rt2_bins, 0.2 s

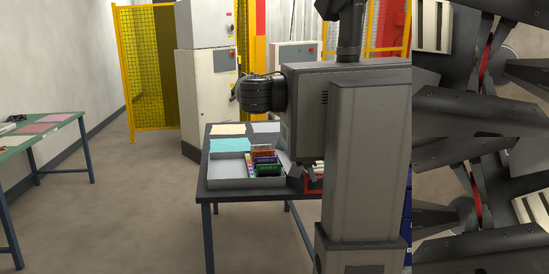R 282 -34 82, -1 57 -82, 100 1 0, 9. L 282 13 83, 0 -34 -94, -100 -1 0, 9. Base. Camera -895 367 662, 95 6 -31, 4 -100 -6

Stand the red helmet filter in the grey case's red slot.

0 128 128 128 128 128 127 241 128 128 128 128 128 128 242 128 128 128
